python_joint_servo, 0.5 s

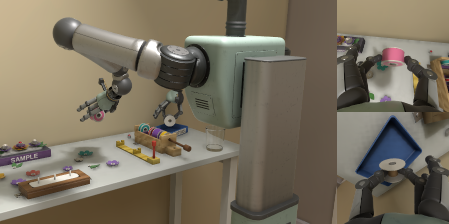R joints 94 22 -126 40 -58 35 58, 732 -298 84, 10 18 -98, 49 85 21, 18, tips 0 -19 145, 23 78 145, 0 17 146, -23 78 145. L joints 110 37 -124 119 -49 -48 -108, 645 169 193, 80 0 -60, 0 -100 1, 49, tips 0 35 145, 23 -78 145, 0 -32 146, -23 -78 145. Torso joints 830. Base. Camera -819 980 585, 75 -62 -23, -63 -78 3
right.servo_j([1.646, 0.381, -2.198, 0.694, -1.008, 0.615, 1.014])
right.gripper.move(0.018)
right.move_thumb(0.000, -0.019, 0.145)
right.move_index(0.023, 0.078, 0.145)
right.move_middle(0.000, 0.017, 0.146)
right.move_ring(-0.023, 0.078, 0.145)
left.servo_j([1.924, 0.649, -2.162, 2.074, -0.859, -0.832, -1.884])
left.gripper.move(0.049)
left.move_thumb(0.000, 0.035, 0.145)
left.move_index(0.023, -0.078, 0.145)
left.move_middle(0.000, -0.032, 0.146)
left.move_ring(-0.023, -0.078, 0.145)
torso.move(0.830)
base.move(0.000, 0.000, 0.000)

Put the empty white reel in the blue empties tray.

right.servo_j([1.618, 0.368, -2.201, 0.666, -0.990, 0.618, 1.013])
right.gripper.move(0.003)
right.move_thumb(0.000, -0.008, 0.141)
right.move_middle(0.000, 0.002, 0.140)
left.gripper.move(0.035)
left.move_thumb(0.000, 0.022, 0.143)
left.move_middle(0.000, -0.010, 0.140)
